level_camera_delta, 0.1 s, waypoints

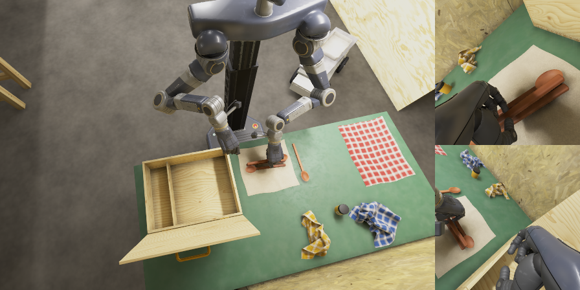R 56 978 398, 0 100 0, 55 0 -84, 12, tips 18 28 106, 17 66 108, 6 43 74, -10 40 66, -21 39 60. L 270 1185 406, 0 100 0, -16 0 99, 3, tips 18 -33 106, 19 -57 108, 7 -45 65, -10 -42 57, -22 -41 52. Base. Camera 2060, 0 92 39, 100 0 0

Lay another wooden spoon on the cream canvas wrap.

R500500499500500500499t500501500i500500500m500500500r500500500l500500500 L500509501500500500497t500496498i501505497m500500500r501501500l501501500 B500500500
